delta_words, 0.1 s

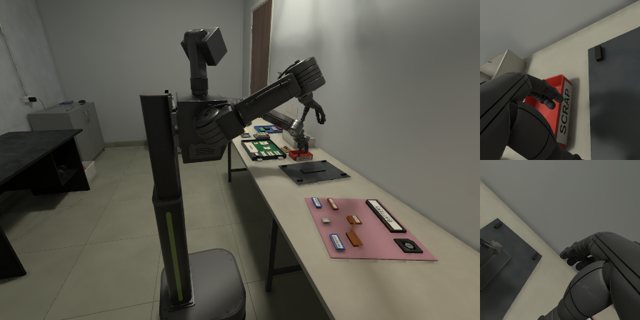R 338 254 1016, 0 100 0, 96 0 27, 81, tips 13 -10 103, 18 89 104, 3 90 105, -11 90 102, -24 88 86. L 384 501 1225, 0 100 0, -69 0 -73, 71, tips 12 3 104, 20 -81 105, 5 -81 105, -8 -34 55, -18 -33 50. Base. Camera 572, 0 41 91, 100 -1 0

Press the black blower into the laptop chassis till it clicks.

R near 1 L near 1 tipaway 0 open 1t500500500i500501500m500500500r500500500l500500500 B514488439
